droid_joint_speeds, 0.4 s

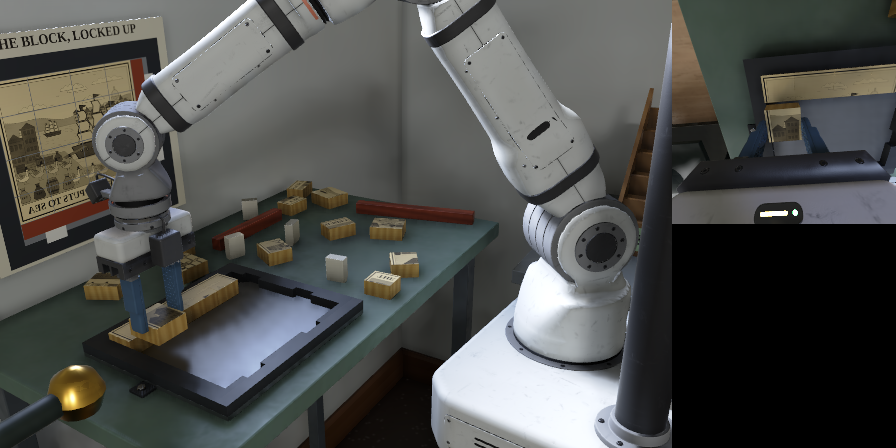R joints -46 27 97 0 56 41, 435 393 66, 0 0 -100, 9 -100 0, 47. Torso joints 359. Base. Camera -201 803 461, 60 -71 -37, -78 -63 -4

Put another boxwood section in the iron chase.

[-0.01, 0.03, 0.05, 0.00, -0.07, 0.03, 0.65, 0.000, 0.000, 0.000, 0.000]
